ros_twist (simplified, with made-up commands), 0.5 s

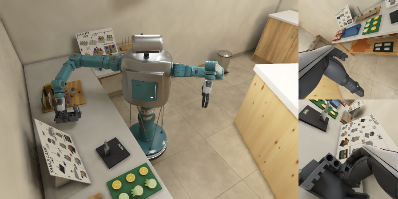R 465 -501 141, -1 -1 -100, 95 30 -1, 21, tips 15 26 124, 22 62 125, 5 63 126. L 309 420 302, 0 0 -100, -100 0 0, 96, tips 15 12 123, 21 -106 124, 4 -106 125. Base. Camera 1310 196 1129, -75 -10 -66, -15 99 3

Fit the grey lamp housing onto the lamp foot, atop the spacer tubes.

right_twist: {linear: {x: 0.121, y: 0.250, z: 0.103}, angular: {x: 0.00, y: 0.02, z: -0.75}}
right_gripper: {position: 0.006}
right_thumb: {thumb_x: 0.000, thumb_y: 0.000, thumb_z: 0.000}
right_index: {index_x: 0.000, index_y: 0.000, index_z: 0.000}
right_middle: {middle_x: 0.000, middle_y: 0.000, middle_z: 0.000}
left_twist: {linear: {x: 0.000, y: 0.000, z: 0.000}, angular: {x: 0.00, y: 0.00, z: 0.00}}
left_gripper: {position: 0.096}
left_thumb: {thumb_x: 0.000, thumb_y: 0.000, thumb_z: 0.000}
left_index: {index_x: 0.000, index_y: 0.000, index_z: 0.000}
left_middle: {middle_x: 0.000, middle_y: 0.000, middle_z: 0.000}
cmd_vel: {linear: {x: 0.000, y: 0.000}, angular: {z: 0.000}}
